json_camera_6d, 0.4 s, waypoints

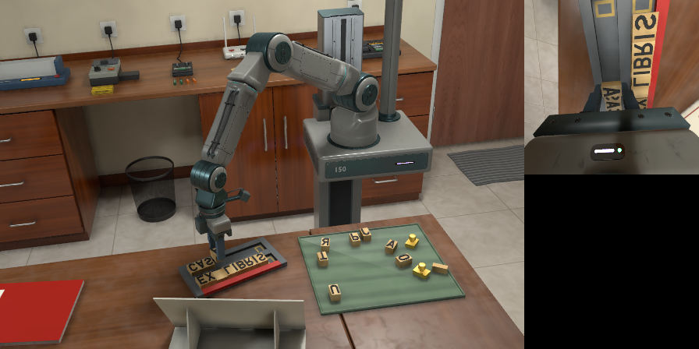R -116 199 1450, 5 87 49, 48 41 -78, 35. Base. Camera 928, -5 -87 -49
{"arm": {"position": [-0.116, 0.199, 1.450], "rotation": [0.875, -0.278, 0.396, 0.481, 0.408, -0.776], "gripper": 0.035}, "base": [0.000, 0.000, 0.000]}

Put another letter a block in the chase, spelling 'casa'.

{"arm": {"position": [-0.118, 0.216, 1.459], "rotation": [0.874, -0.278, 0.399, 0.483, 0.408, -0.775], "gripper": 0.027}, "base": [0.000, 0.000, 0.000]}
